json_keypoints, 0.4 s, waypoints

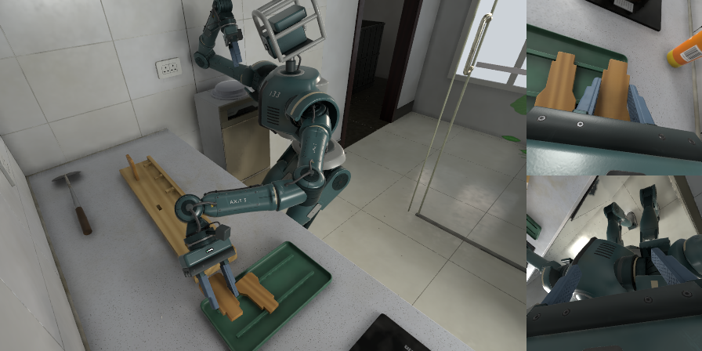R 179 -177 737, -7 40 -91, -17 -91 -38, 110. L 501 623 464, -11 70 -71, 95 29 14, 41. Base. Camera 548 1011 1057, -29 -76 -58, -92 38 -3
{"right": {"points": [187.2, -224.4, 847.2, 189.3, -117.6, 762.3, 167.7, -235.8, 712.6]}, "left": {"points": [514.5, 539.4, 548.5, 530.1, 632.3, 468.3, 472.7, 614.6, 459.5]}, "base": [0.0, 0.0, 0.000]}

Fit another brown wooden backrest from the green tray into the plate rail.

{"right": {"points": [186.8, -224.3, 847.1, 188.9, -117.4, 762.3, 167.4, -235.6, 712.5]}, "left": {"points": [516.2, 487.9, 569.4, 542.6, 570.6, 482.6, 508.2, 540.8, 458.9]}, "base": [-0.1, 0.1, 0.000]}
